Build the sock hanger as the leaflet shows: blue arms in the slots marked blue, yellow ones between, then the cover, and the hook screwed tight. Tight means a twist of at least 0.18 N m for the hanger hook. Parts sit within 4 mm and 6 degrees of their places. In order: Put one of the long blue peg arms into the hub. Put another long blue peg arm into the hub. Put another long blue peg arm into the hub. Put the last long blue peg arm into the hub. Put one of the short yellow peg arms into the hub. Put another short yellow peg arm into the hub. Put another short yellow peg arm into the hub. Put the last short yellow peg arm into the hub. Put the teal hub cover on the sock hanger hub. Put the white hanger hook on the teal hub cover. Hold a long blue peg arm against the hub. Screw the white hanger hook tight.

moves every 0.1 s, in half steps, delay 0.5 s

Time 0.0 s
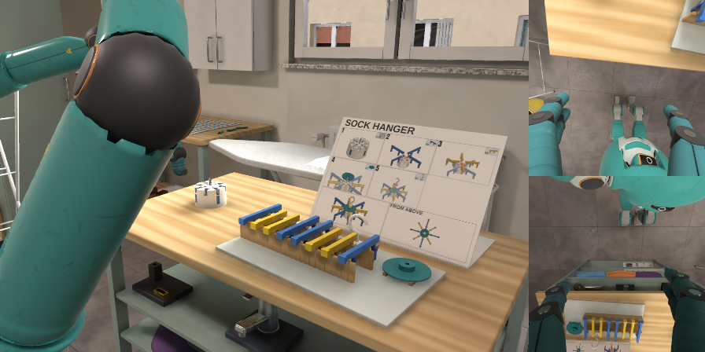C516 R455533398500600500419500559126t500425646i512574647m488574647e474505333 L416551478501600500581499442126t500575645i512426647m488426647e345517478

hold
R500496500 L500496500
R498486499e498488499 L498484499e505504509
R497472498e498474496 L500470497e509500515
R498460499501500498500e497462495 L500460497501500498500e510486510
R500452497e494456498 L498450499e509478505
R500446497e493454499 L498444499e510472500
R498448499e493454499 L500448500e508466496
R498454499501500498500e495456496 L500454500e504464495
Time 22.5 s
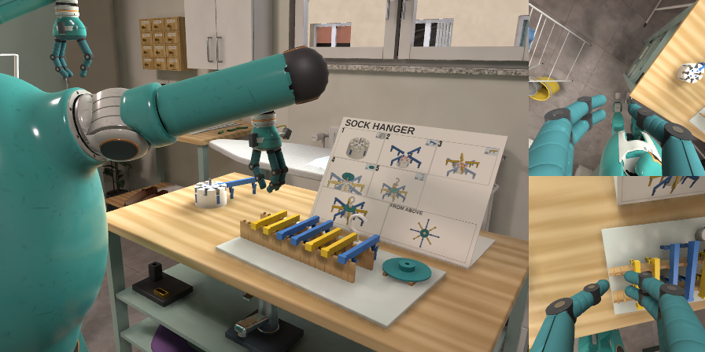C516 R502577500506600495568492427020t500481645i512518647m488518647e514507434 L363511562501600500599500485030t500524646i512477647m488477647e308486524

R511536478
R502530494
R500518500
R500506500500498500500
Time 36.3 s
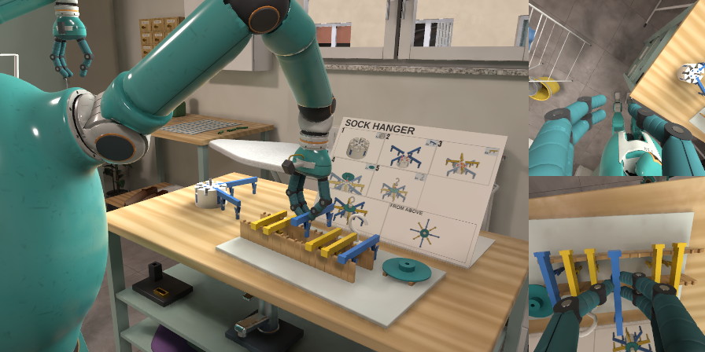C516 R522579465495600504428494570004t500489645i512510646m488510646e495480408 L363511562500600500599500485030t500524646i512477647m488477647e308486523

R425500606500460500500
R426500609500460500500
R427502608500462500500
R425500606502462501500
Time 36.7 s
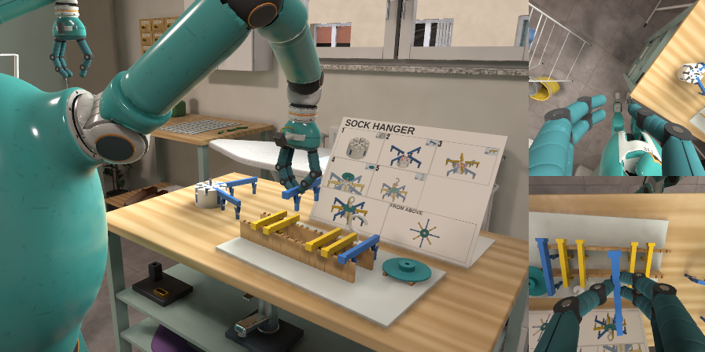C516 R515568475495600504420494560004t500489645i512510646m488510646e494478408 L363511562500600500599500485030t500524646i512477647m488477647e308486523

R424500608502460501500e531634629
R423500610502460501500
R423500610500460500500
R423504607500460500500
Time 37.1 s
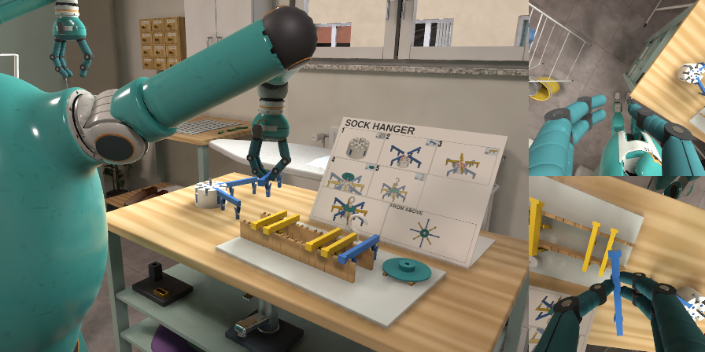C516 R499568498495600501406495533004t500489645i512510646m488510646e507493422 L363511562500600500599500485030t500524646i512477647m488477647e308486523

R423502607502460501500e446532629
R424502608502460501500e437506617
R424502608502460501500e426496612
R424502608502460501500e420484603
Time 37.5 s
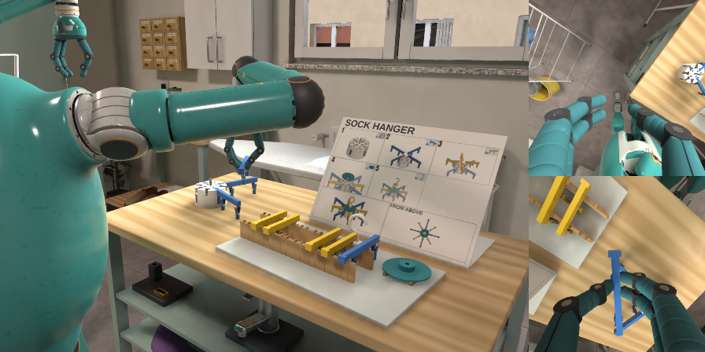C516 R482568522494600500400494504004t500489645i512510646m488510646e514520449 L363511562500600501599500485030t500524646i512477647m488477647e308486523

R427506605502462501500e412484594
R435512596503466500500
R449530572503474500500
R468558546502482501500
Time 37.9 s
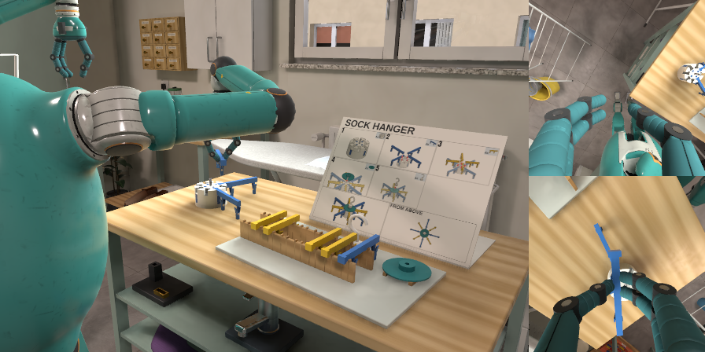C516 R466568545494600497404493474004t500489645i512510646m488510646e503528478 L363511562500600500599500485030t500524646i512477647m488477647e308486523

R487576522
R498578506
R500560500
R500536500
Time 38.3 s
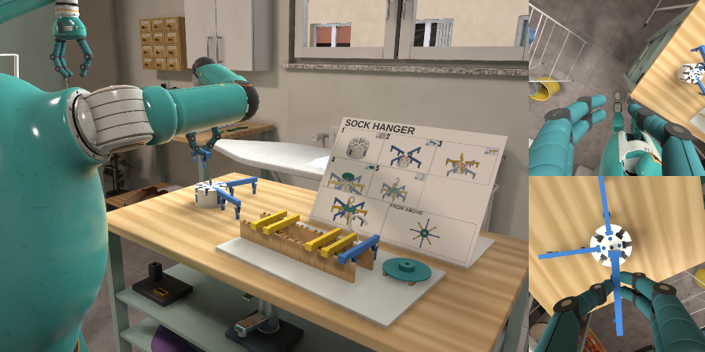C516 R450569566495600496414493449004t500489645i512510646m488510646e484526499 L363511562500600500599500485030t500524646i512477647m488477647e308486523

R500516500
hold
hold
R500502497503498500500
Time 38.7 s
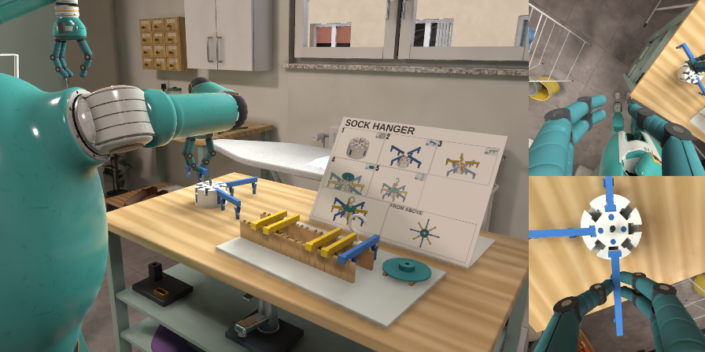C516 R447585571494600495417493444004t500489645i512510646m488510646e477532503 L363511562500600500599500485030t500524646i512477647m488477647e308486523

R500504497504496498500
R500510497
R500514500
R500518500t500523488i500480490
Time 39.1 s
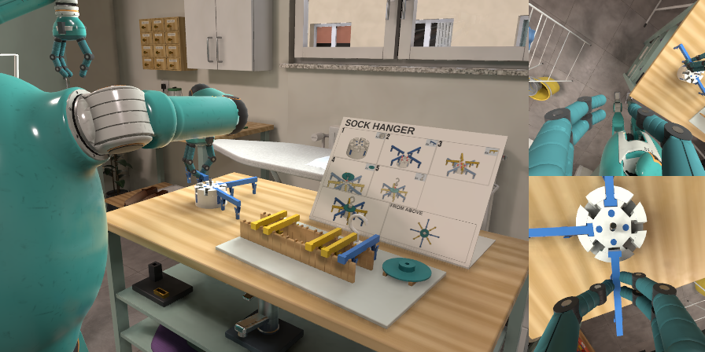C516 R447588571494600496417493444004t500489645i512510646m488510646e477535503 L363511562500600500599500485030t500524646i512477647m488477647e308486523

R500520500
R500518500
R500510500
R500504500
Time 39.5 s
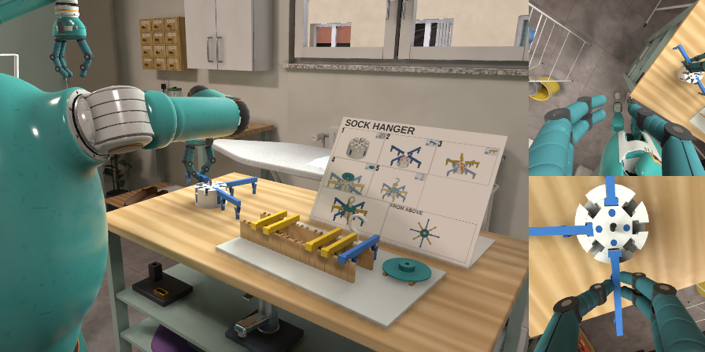C516 R447589570495600497418495443004t500489645i512510646m488510646e478535502 L363511562500600500599500485030t500524646i512477647m488477647e308486523

hold
hold
R500498500t500512495i500490496m500490496
Rt500499500i500499500m500499500
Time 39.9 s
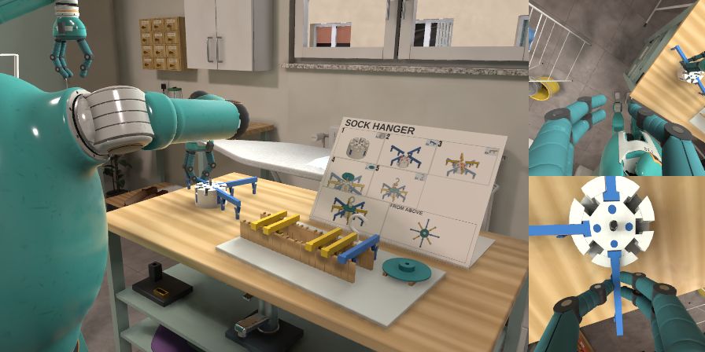C516 R447593570495600497418495443004t500489645i512510646m488510646e478537502 L363511562500600500599500485030t500524646i512477647m488477647e308486523

Rt500499500i500501500m500501500
R500496500t500498500i500503500m500503500
R500488500t500498499i500504499m500504499
R500474500t500495500i500507500m500507500
R503450495t500495500
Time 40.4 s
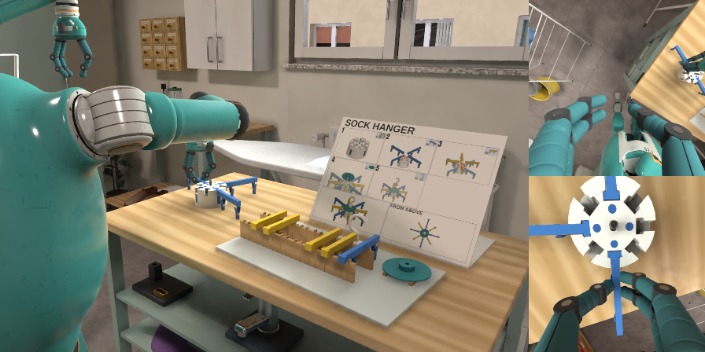C516 R447593570495600497418495443004t500489645i512510646m488510646e478537502 L363511562500600500599500485030t500524646i512477647m488477647e308486523

R511430488500504500500
R530434465500512500500
R549450437500520500500
R566474412500526500500
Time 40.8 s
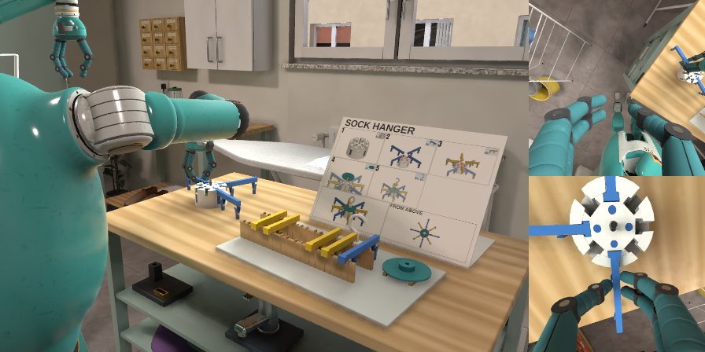C516 R447592570495600497418495443010t500486645i512513646m488513646e478537502 L363511562500600500599500485030t500524646i512477647m488477647e308486523

R576490399500530500500
R579498394497534500500
R580500393497534500500
R579500394499532502500
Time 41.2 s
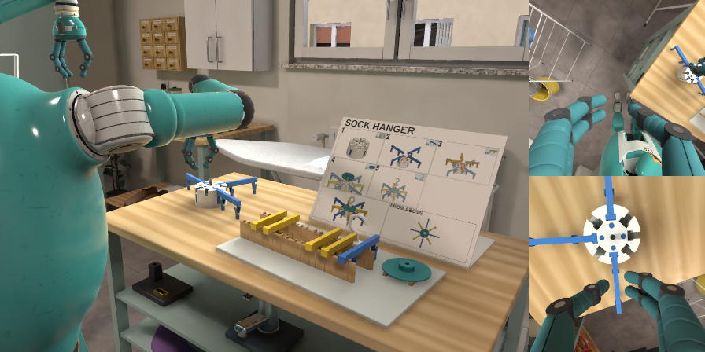C516 R450579567495600498416495446020t500481645i512518647m488518647e483531500 L362511562501600500599500485030t500524646i512477647m488477647e308486523

R580500393499532502500
R580500393497534500500
R579500394497534500500
R581500395500532500500
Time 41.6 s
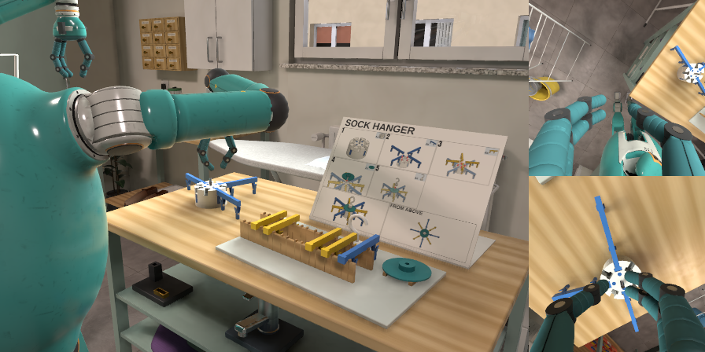C516 R466576546496600500406496466021t500481645i512519647m488519647e502528480 L363511562501600500599500485030t500524646i512477647m488477647e308486523

R581498395500532500500
R579498394497532500500
R579500394497532500500
R581500395499532502500e449416423
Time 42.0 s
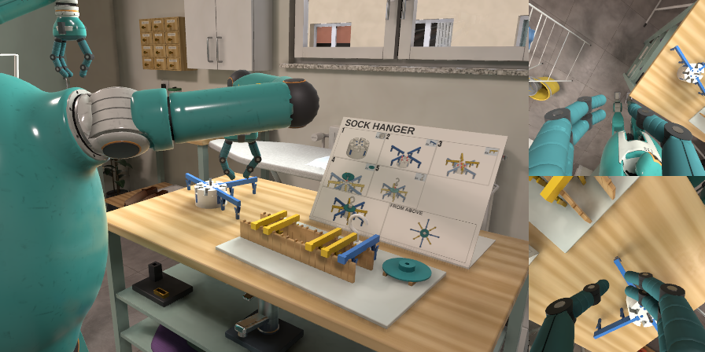C516 R484576523495600501401495491021t500481645i512519647m488519647e514520453 L363511562501600500599500485030t500524646i512477647m488477647e308486523

R581498395500534500500e449434433
R581498395500534500500
R582500394499532502500
R582500394499532502500
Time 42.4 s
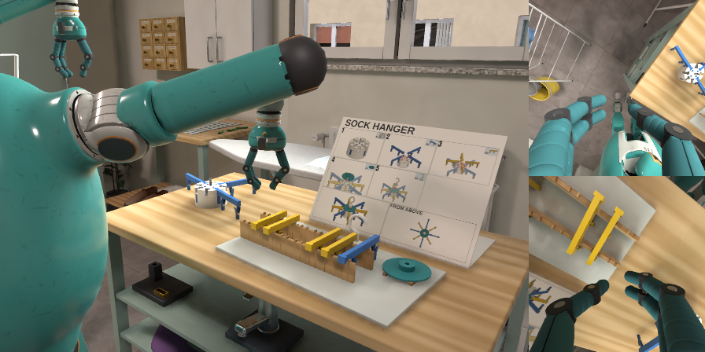C516 R501576500495600502401495516021t500481645i512519647m488519647e511500426 L363511562501600500599500485030t500524646i512477647m488477647e308486523

R581500395500532500500
R577500400498530499500
R570502407497528500500e492504480
R549518434499522502500
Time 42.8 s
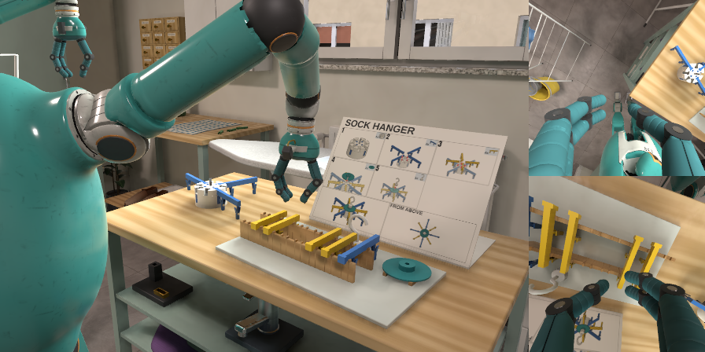C516 R518576477495600503409494540021t500481645i512519647m488519647e500485411 L363511562501600500599500485030t500524646i512477647m488477647e308486523

R529534462500512500500
R514536483498504499500
R503530495
R500516500
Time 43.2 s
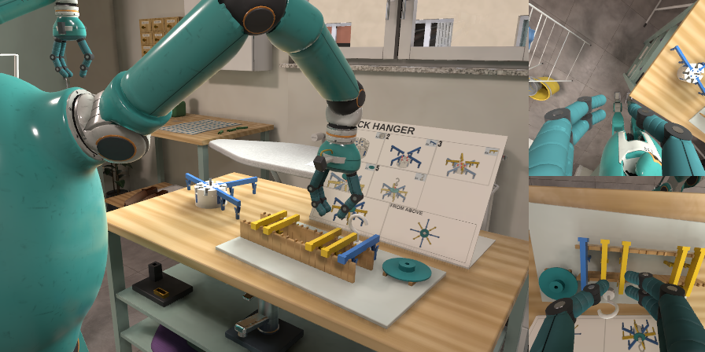C516 R536576454495600505421493561021t500481645i512519647m488519647e494480405 L363511562501600500599500485030t500524646i512477647m488477647e308486523

hold
R500500500
hold
hold
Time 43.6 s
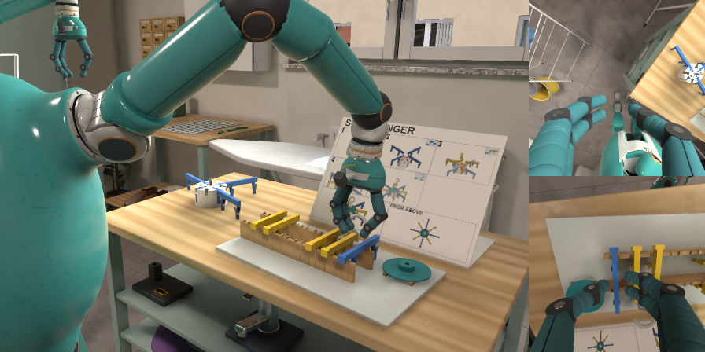C516 R543582444495600505428493569021t500481645i512519647m488519647e496483404 L363511562500600500599500485030t500524646i512477647m488477647e308486524

R499506502
R499512502
R499518502500502500500
R499522502
R499524502
R500522500
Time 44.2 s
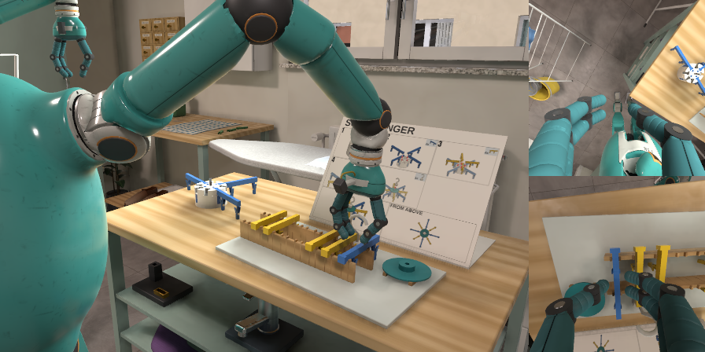C516 R543584444495600505428493569021t500481645i512519647m488519647e497483405 L363511562500600500599500485030t500524646i512477647m488477647e308486524

R500518500
R500512500
hold
hold
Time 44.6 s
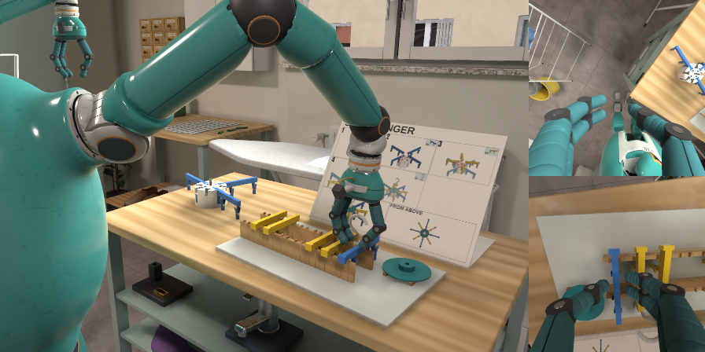C516 R543588444495600505429493570021t500481645i512519647m488519647e498485406 L363511562500600500599500485030t500524646i512477647m488477647e308486524

Rt500504500i500496500m500496500
Ri500495500m500495500
Rt500505500i500495500m500495500
Rt500505500i500495500m500495500
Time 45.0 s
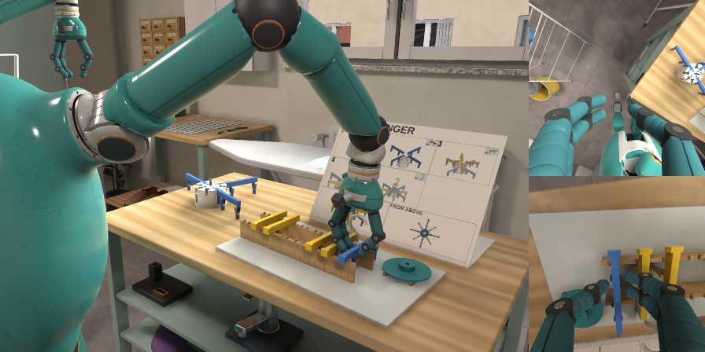C516 R543591444495600505428493570021t500481645i512519647m488519647e499486407 L363511562500600500599500485030t500524646i512477647m488477647e308486524

Rt500504500i500495500m500495500
Rt500505500i500495500m500495500
Rt500501500i500499500m500499500
Rt500509496i500493497m500493497
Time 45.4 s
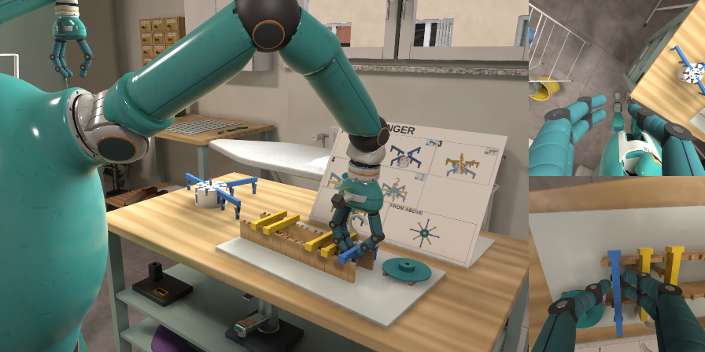C516 R543592444495600505428493570014t500484645i512515647m488515647e499486407 L363511562500600500599500485030t500524646i512477647m488477647e308486524

Rt500518490i500486493m500485493
Rt500524486i500481490m500480490
hold
Ri500481491
hold
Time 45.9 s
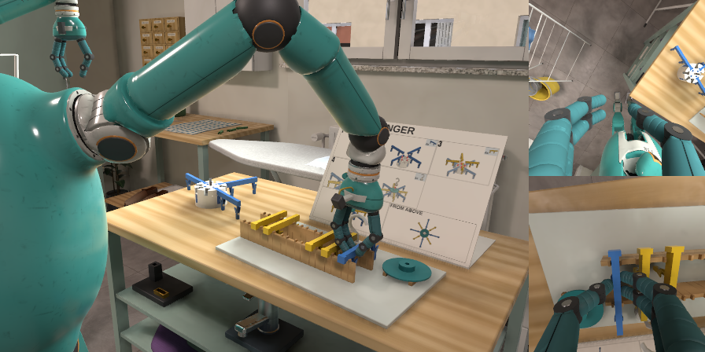C516 R543591444495600505428493570007t500487646i512511647m488512647e499486407 L363511562500600500599500485030t500524646i512477647m488477647e308486524

hold
R500490500
R500474500
R500448500
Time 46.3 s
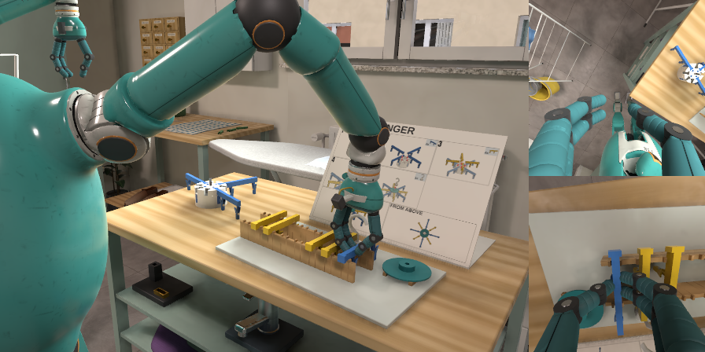C516 R543592444495600505428493570004t500489644i512510646m488511646e499486407 L363511562500600500599500485030t500524646i512477647m488477647e308486524

R499424502e473478476
R499412502500498500500
R497416505500496500500
R478438521500482500500
R459462542501464498500
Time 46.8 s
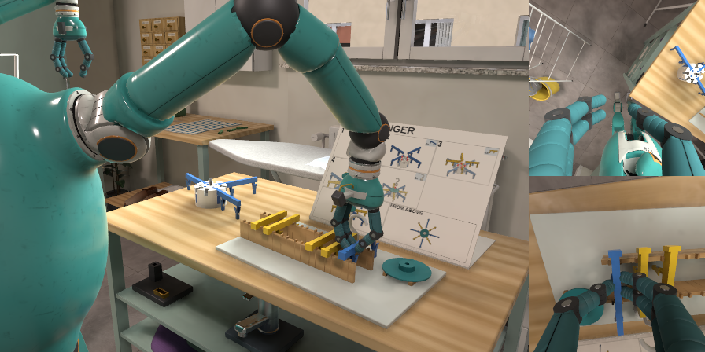C516 R543589444495600505428493570004t500489644i512510646m488511646e498485406 L363511562500600500599500485030t500524646i512477647m488477647e308486524

R434484566500446497500
R417496583501430496500e505504503
R408500592501422496500e518512510
R406500595501422496500e528518520
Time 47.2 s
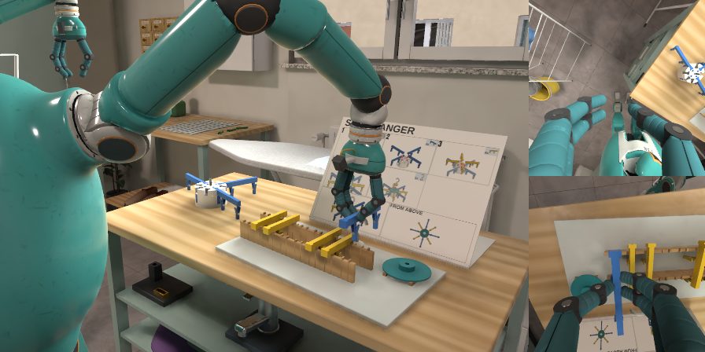C516 R543571445495600505427493568004t500489644i512510646m488511646e492480402 L363511562500600500599500485030t500524646i512477647m488477647e308486523

R406502593500422497500e539526532
R405502594500422497500
R406500595500422497500
R405500594498420499500
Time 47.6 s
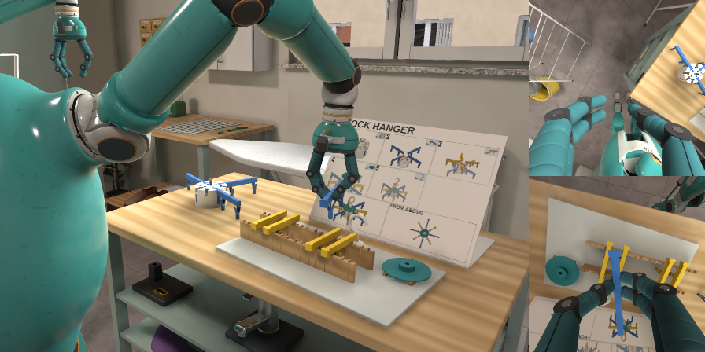C516 R530566458496600503407495536004t500489644i512510646m488511646e490478402 L363511562500600500599500485030t500524646i512477647m488477647e308486524

R406502593498422499500
R407502594498422499500
R407500594497422500500e544612636
R407500594497422500500
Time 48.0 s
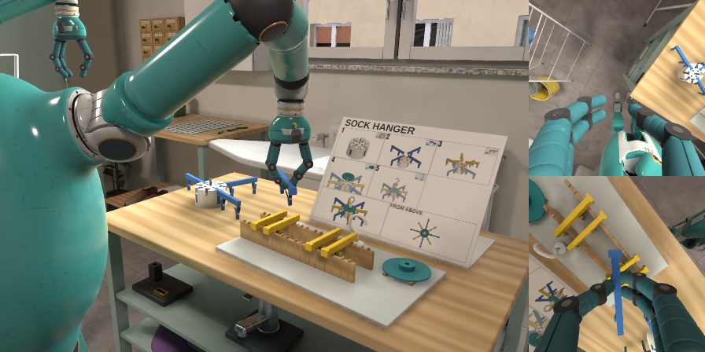C516 R509566478499600501403499477004t500490644i512510646m488511646e498483408 L363511562500600500599500485030t500524646i512477647m488477647e308486523

R405500594497422500500
R405502594497422500500
R405502594497422500500e450538641
R403502593497422500500e438504627
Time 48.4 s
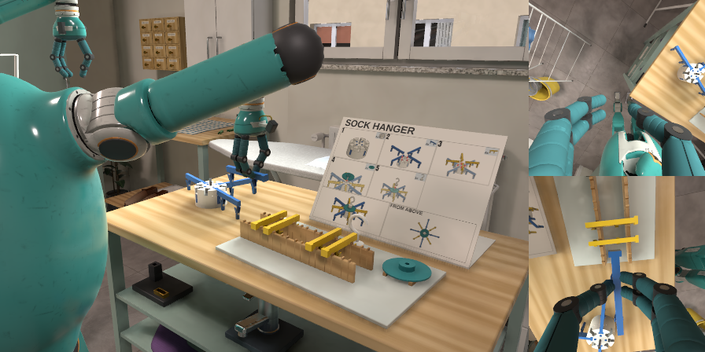C516 R489566499501600499433499426004t500490644i512510646m488511646e512502429 L363511562500600500599500485030t500524646i512477647m488477647e308486523

R407504591497424500500e431494613
R414512584498428503500e428496596
R435534564498444503500e444500566
R457558541499464502500e462516540
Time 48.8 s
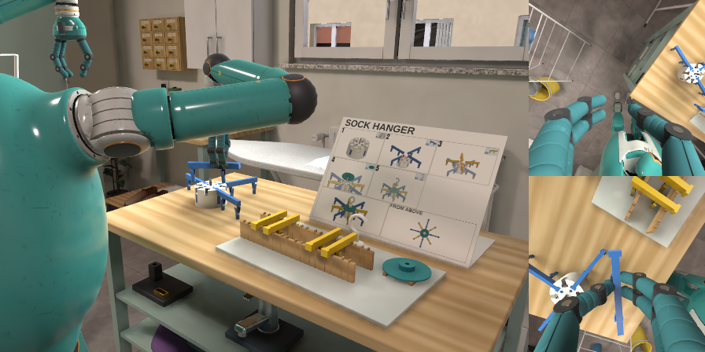C516 R468566519502600496486497401004t500490644i512510646m488511646e511522462 L363511562500600500599500485030t500524646i512477647m488477647e308486523

R480578518502484501500
R494580505502494501500
R501560498
R501536498
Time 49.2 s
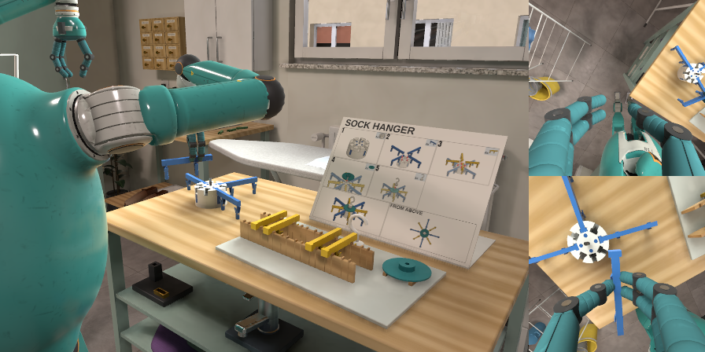C516 R448567539504600494542493410004t500490644i512510646m488511646e496522488 L363511562500600500599500485030t500524646i512477647m488477647e308486524

R500516500
hold
hold
R502504501497502500500
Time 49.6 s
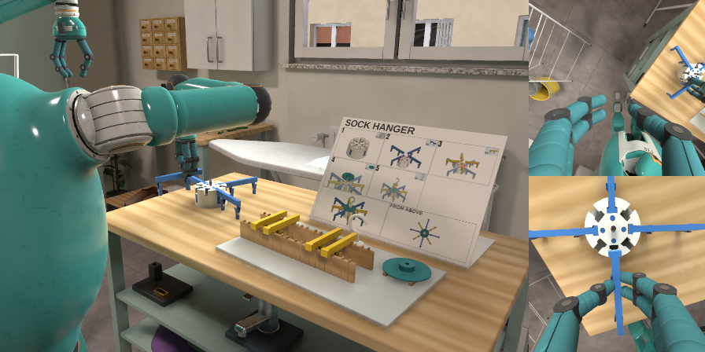C516 R442582545504600494557492418004t500490644i512510646m488511646e490528493 L363511562500600500599500485030t500524646i512477647m488477647e308486523

R502510501494504501500t500522489m500480490
R502512501
R502512501497502500500
R500514500
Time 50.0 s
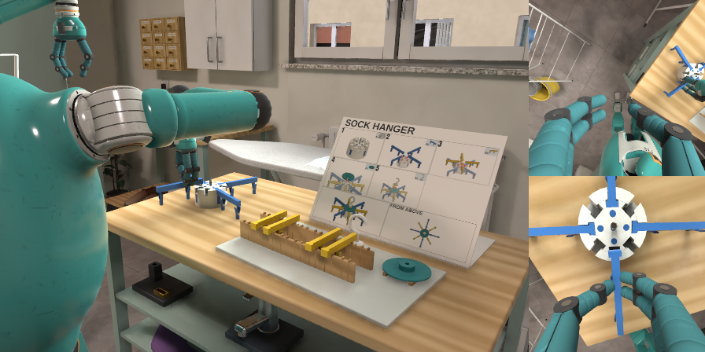C516 R443587545504600494557493418004t500490644i512510646m488511646e491530493 L363511562500600500599500485030t500524646i512477647m488477647e308486523

R500516500
R500518500
R500518500
R500514500
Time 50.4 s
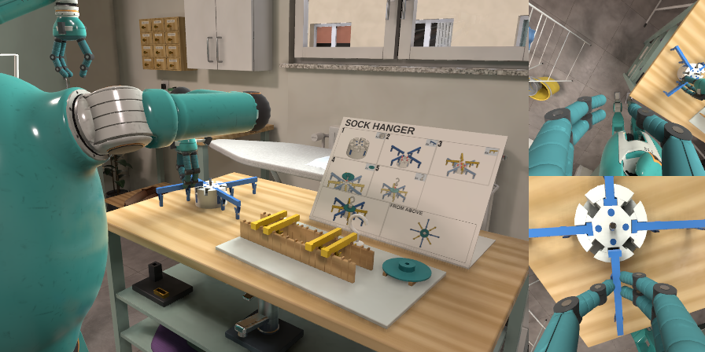C516 R443589545503600491556491418004t500489645i512510646m488510646e490531493 L363511562500600500599500485030t500524646i512477647m488477647e308486523

R500508500
R500504500
hold
hold
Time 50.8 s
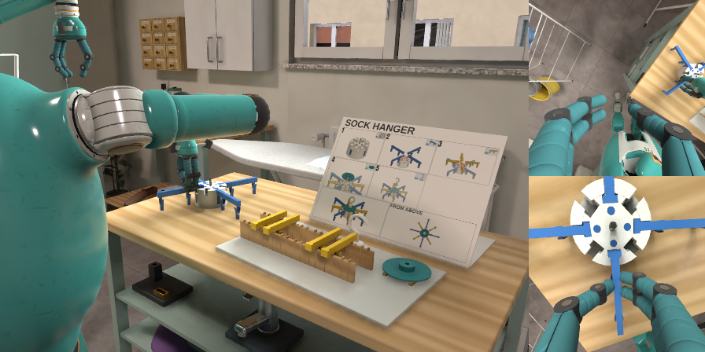C516 R443592545503600491556490417004t500489645i512510646m488510646e490533494 L363511562500600500599500485030t500524646i512477647m488477647e308486523

R500500500t500512495i500490496m500490496
Rt500499500i500499500m500499500
Rt500499500i500501500m500501500
R500498500t500498500i500503500m500503500
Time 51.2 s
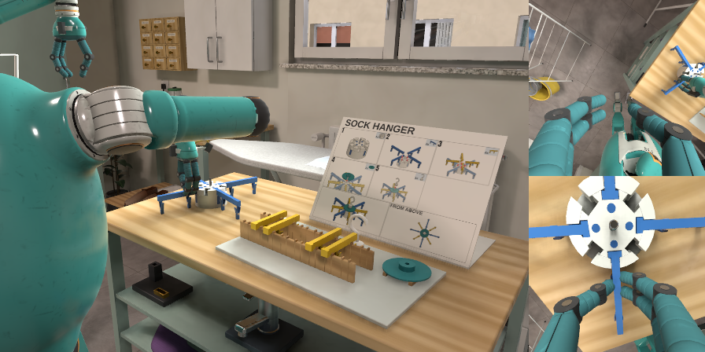C516 R443594545503600491555490417004t500489645i512510646m488510646e490534493 L363511562500600500599500485030t500524646i512477647m488477647e308486523

R500490500t500497500i500504500m500504500
R501476498t500494500i500506500m500506500
R502450497
R510430490
R530432472500496500500
R551446448501494498500t500499500
R572470426501492498500
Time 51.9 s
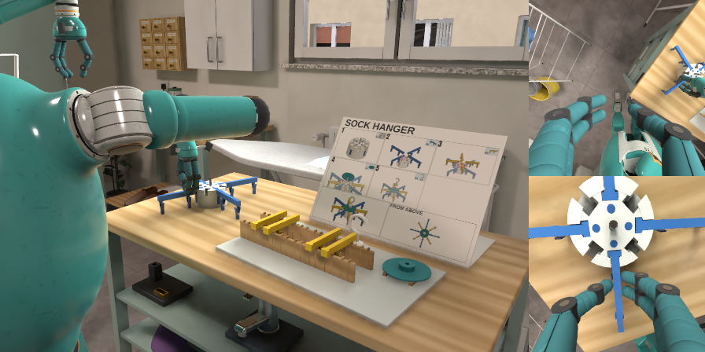C516 R443592545503600491556490417011t500485645i512514647m488514647e490533493 L363511562500600500599500485030t500524646i512477647m488477647e308486523

R584488412502490501500
R589496408500490500500
R589498408500490500500
R589500408500490500500
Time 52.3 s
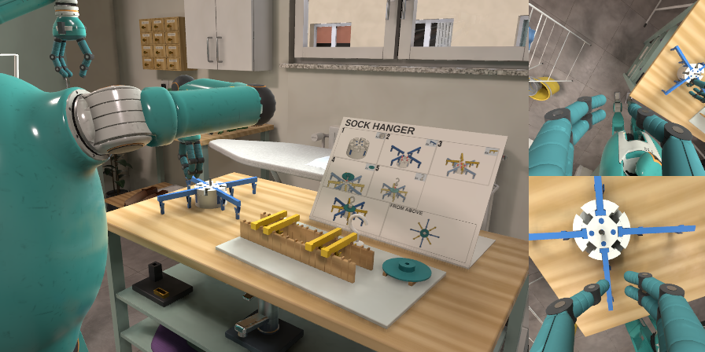C516 R447579540504600491557491418020t500481645i512518647m488518647e493527491 L362511562501600500599500485030t500524646i512477647m488477647e308486523

R590500407500490500500
R589500408500490500500
R589500408501490498500
R584500415501492498500
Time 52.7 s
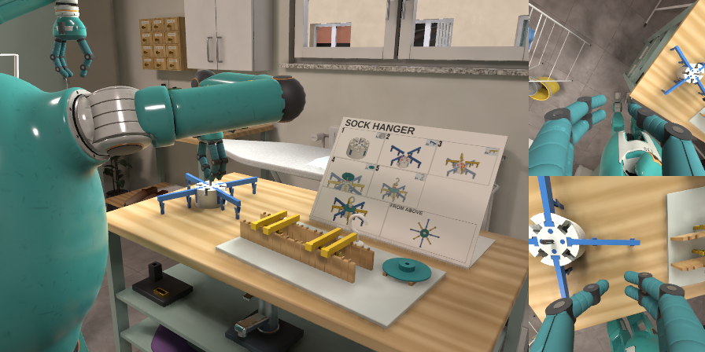C516 R465576522504600493562492422020t500480645i512518647m488518647e508521470 L363511562501600500599500485030t500524646i512477647m488477647e308486523

R574502422500492500500
R553518445500494500500
R532532469
R514536488498498499500
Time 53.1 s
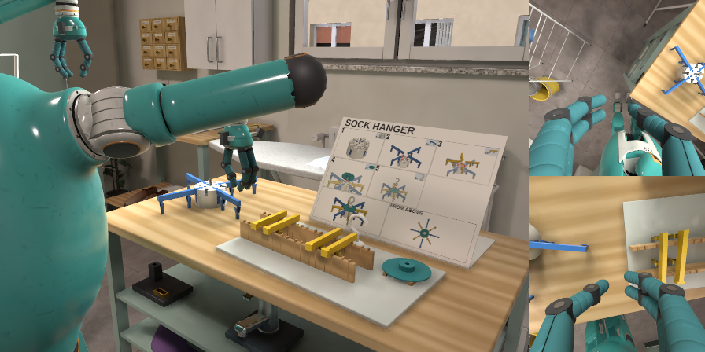C516 R485576501504600494568493427020t500480645i512518647m488518647e514510441 L363511562501600500599500485030t500524646i512477647m488477647e308486523

R504530498
R500516500
hold
hold
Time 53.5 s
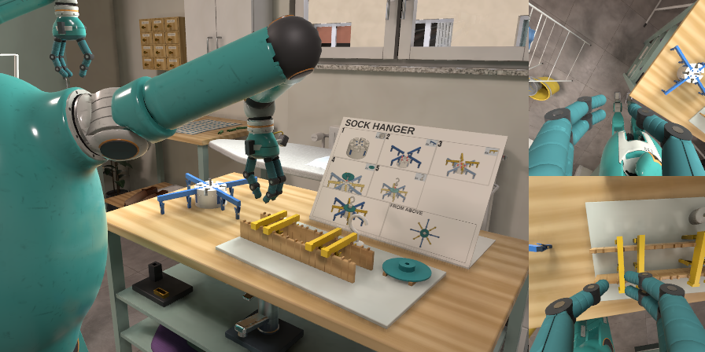C516 R499579487504600496572494430021t500480645i512518647m488518647e509496421 L363511562501600500599500485030t500524646i512477647m488477647e308486523

hold
R500506500
R501512498
R502518497
